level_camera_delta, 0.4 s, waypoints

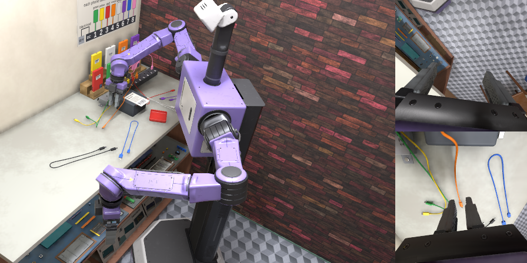R -218 1105 1614, -4 99 -15, 95 -1 -30, 21. L -97 1016 793, 0 100 0, 24 0 -97, 94. Base. Camera 1215, 11 59 80, 98 -18 0

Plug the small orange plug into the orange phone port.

R471546445500501501500 L500500500 B500500500
